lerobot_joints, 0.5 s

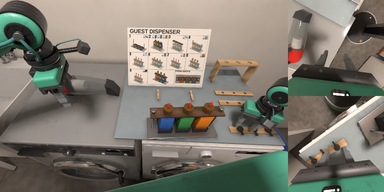R joints 114 108 -122 133 78 -88 64, 313 -487 62, -1 0 -100, 60 80 0, 46. L joints 103 45 -84 124 -74 97 -8, 443 158 251, 0 0 -100, -100 -3 0, 54. Torso joints 632. Base. Camera 129 -17 570, 64 -13 -76, -20 -98 0
{"right_j1.pos": 113.5, "right_j2.pos": 108.5, "right_j3.pos": -122.0, "right_j4.pos": 132.9, "right_j5.pos": 78.4, "right_j6.pos": -88.2, "right_j7.pos": 63.8, "right_grip.pos": 42, "left_j1.pos": 102.8, "left_j2.pos": 44.6, "left_j3.pos": -84.3, "left_j4.pos": 123.8, "left_j5.pos": -74.3, "left_j6.pos": 97.2, "left_j7.pos": -7.9, "left_grip.pos": 49, "t1.pos": 632.0, "forward.pos": 0.0, "left.pos": 0.0, "turn_left.pos": 0.0}

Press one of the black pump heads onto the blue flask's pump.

{"right_j1.pos": 110.7, "right_j2.pos": 106.6, "right_j3.pos": -125.0, "right_j4.pos": 131.3, "right_j5.pos": 75.9, "right_j6.pos": -82.8, "right_j7.pos": 66.6, "right_grip.pos": 34, "left_j1.pos": 102.8, "left_j2.pos": 44.6, "left_j3.pos": -84.2, "left_j4.pos": 123.8, "left_j5.pos": -74.2, "left_j6.pos": 97.2, "left_j7.pos": -8.0, "left_grip.pos": 49, "t1.pos": 631.5, "forward.pos": 0.0, "left.pos": 0.0, "turn_left.pos": 0.0}
